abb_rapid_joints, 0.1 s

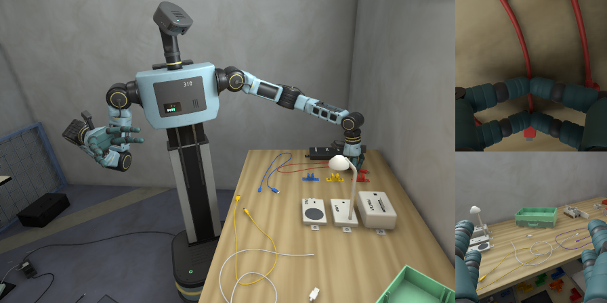R joints -2 14 25 137 -101 69 -117, 461 -207 341, 73 68 -6, 67 -73 -11, 112, tips 19 -66 131, 19 66 131, -19 66 131, -19 -66 131. L joints -4 64 6 63 65 -73 -82, 363 655 -3, 9 6 -99, -56 83 0, 0, tips 19 5 111, 19 -8 111, -19 -6 109, -19 6 109. Torso joints 736. Base. Camera 1203 -48 617, -89 17 -43, 24 96 -11
T_ROB_R: MoveAbsJ [-2.3,14.4,25.0,137.5,-101.4,68.8,-116.6], vmax, fine, tool0;
T_ROB_R: g_MoveTo 111.7;
T_ROB_R: Set_thumb [18.6,-65.9,131.2];
T_ROB_R: Set_index [18.6,65.7,131.2];
T_ROB_R: Set_middle [-18.6,65.7,131.2];
T_ROB_R: Set_ring [-18.6,-65.7,131.2];
T_ROB_L: MoveAbsJ [-4.2,63.8,5.7,63.1,65.1,-72.9,-82.5], vmax, fine, tool0;
T_ROB_L: g_MoveTo 0.0;
T_ROB_L: Set_thumb [18.6,4.9,110.8];
T_ROB_L: Set_index [18.6,-7.5,110.8];
T_ROB_L: Set_middle [-18.6,-6.3,109.0];
T_ROB_L: Set_ring [-18.6,5.8,108.5];
Set_torso [735.5];
Set_base [0.0,0.0,0.0];

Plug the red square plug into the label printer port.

T_ROB_R: MoveAbsJ [-2.2,14.5,24.9,137.4,-101.6,68.8,-116.5], vmax, fine, tool0;
T_ROB_L: MoveAbsJ [-3.9,63.6,5.4,62.8,64.9,-72.7,-82.6], vmax, fine, tool0;
T_ROB_L: Set_thumb [18.6,0.5,106.7];
T_ROB_L: Set_index [18.6,-1.0,105.5];
T_ROB_L: Set_middle [-18.6,-0.1,105.5];
T_ROB_L: Set_ring [-18.6,0.1,106.0];
Set_base [0.1,0.1,0.0];
